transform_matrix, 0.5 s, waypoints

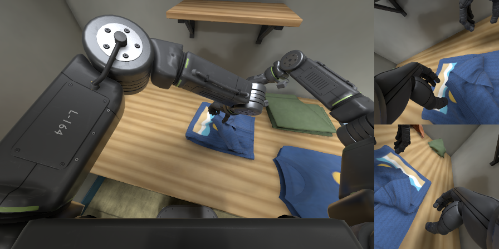R 608 -289 128, 0 0 -100, 50 87 0, 35, tips 13 15 105, 17 63 105, 4 63 105, -11 64 102, -23 65 91. L 473 -141 130, 1 0 -100, -94 -35 -1, 35, tips 13 -15 105, 18 -63 105, 3 -63 105, -10 -63 102, -23 -65 92. Base. Head 0 52. Camera 129 -2 520, 61 0 -79, 0 -100 0
right matrix: -0.868 0.497 0.001 0.608 0.497 0.868 0.003 -0.289 0.001 0.003 -1.000 0.128; gripper: 0.035; thumb: 0.013 0.015 0.105; index: 0.017 0.063 0.105; middle: 0.004 0.063 0.105; ring: -0.011 0.064 0.102; little: -0.023 0.065 0.091
left matrix: 0.349 -0.937 0.012 0.473 -0.937 -0.349 -0.004 -0.141 0.007 -0.010 -1.000 0.130; gripper: 0.035; thumb: 0.013 -0.015 0.105; index: 0.018 -0.063 0.105; middle: 0.003 -0.063 0.105; ring: -0.010 -0.063 0.102; little: -0.023 -0.065 0.092
base: 0.000 0.000 0.000
head: -0.001 0.909

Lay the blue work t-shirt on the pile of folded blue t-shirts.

right matrix: -0.847 0.532 -0.004 0.613 0.532 0.847 0.005 -0.274 0.006 0.002 -1.000 0.127; thumb: 0.013 0.016 0.105; little: -0.024 0.065 0.092
left matrix: 0.451 -0.892 0.003 0.479 -0.892 -0.451 -0.002 -0.139 0.003 -0.002 -1.000 0.129; thumb: 0.013 -0.016 0.105
